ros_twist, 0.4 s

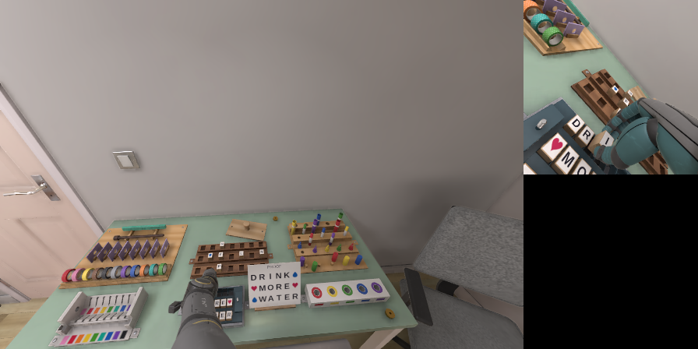R 347 300 60, 0 0 -100, 100 2 0, 17, tips 13 24 105, 17 53 105, 3 53 106. Base. Camera 28 152 723, 84 -8 -53, -9 -100 0

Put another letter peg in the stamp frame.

twist: {linear: {x: 0.001, y: 0.000, z: -0.020}, angular: {x: 0.00, y: 0.00, z: 0.00}}
gripper: {position: 0.002}
thumb: {thumb_x: -0.003, thumb_y: 0.001, thumb_z: 0.000}
index: {index_x: 0.000, index_y: 0.000, index_z: 0.000}
middle: {middle_x: 0.000, middle_y: 0.000, middle_z: 0.000}
cmd_vel: {linear: {x: 0.000, y: 0.000}, angular: {z: 0.000}}
